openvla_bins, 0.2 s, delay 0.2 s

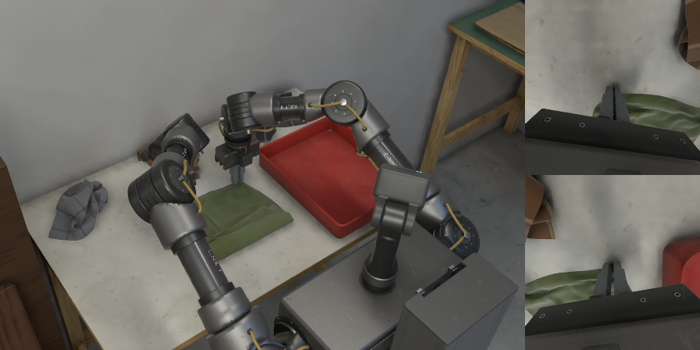R -68 7 1725, -4 72 69, 80 -39 46, 7. L -224 86 1635, -4 72 70, 80 -39 45, 2. Base. Camera 1212, 3 -72 -69

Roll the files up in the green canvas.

132 121 116 134 125 132 18 131 121 116 135 125 131 0 128 128 128
